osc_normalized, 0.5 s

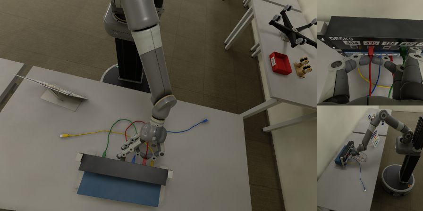R 750 221 142, 73 -8 -68, -10 -99 1, 2, tips 0 -12 157, 30 112 168, 0 13 160, -30 108 169. Base. Camera 801 163 820, -42 12 -90, -11 98 18

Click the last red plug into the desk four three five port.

[-0.069, 0.004, 0.000, 0.000, 0.000, 0.000, 0.99, 0.000, 0.020, -0.015, 0.000, -0.011, 0.006, 0.000, -0.030, -0.023, 0.000, -0.028, 0.018, 0.003, 0.000, -0.001]
